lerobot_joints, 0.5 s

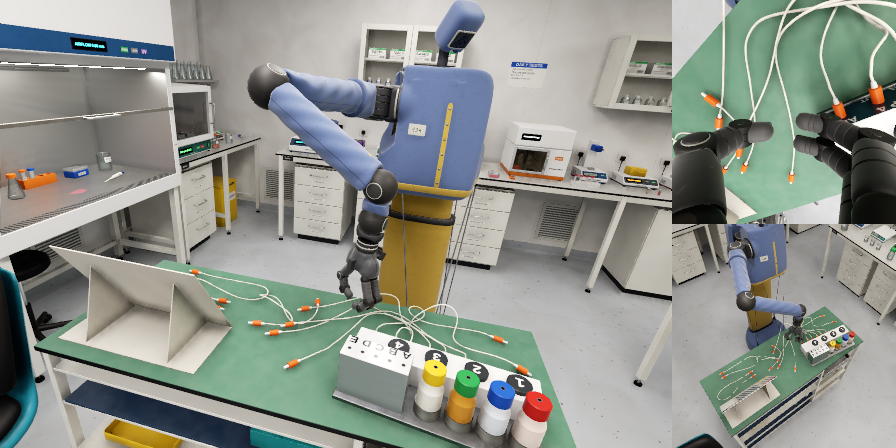R joints 98 24 -122 106 -67 -3 116, 702 -124 108, 1 -11 -99, 59 80 -8, 24, tips 0 -24 158, 15 23 160, -15 23 160. Torso joints 919. Base. Camera 1572 50 718, -89 -25 -38, -29 95 6
{"j1.pos": 98.0, "j2.pos": 24.4, "j3.pos": -122.0, "j4.pos": 106.1, "j5.pos": -66.8, "j6.pos": -2.8, "j7.pos": 115.9, "grip.pos": 16, "thumb_x.pos": 0.0, "thumb_y.pos": -23.8, "thumb_z.pos": 158.4, "index_x.pos": 15.2, "index_y.pos": 22.7, "index_z.pos": 160.0, "middle_x.pos": -15.2, "middle_y.pos": 22.8, "middle_z.pos": 160.1, "t1.pos": 919.4, "forward.pos": 0.0, "left.pos": 0.0, "turn_left.pos": 0.0}

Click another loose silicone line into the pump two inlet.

{"j1.pos": 99.0, "j2.pos": 37.9, "j3.pos": -123.9, "j4.pos": 103.1, "j5.pos": -63.8, "j6.pos": -0.7, "j7.pos": 114.3, "grip.pos": 16, "thumb_x.pos": 0.0, "thumb_y.pos": -23.7, "thumb_z.pos": 158.5, "index_x.pos": 15.2, "index_y.pos": 22.7, "index_z.pos": 160.1, "middle_x.pos": -15.2, "middle_y.pos": 23.2, "middle_z.pos": 160.2, "t1.pos": 918.9, "forward.pos": 0.0, "left.pos": 0.1, "turn_left.pos": 0.0}
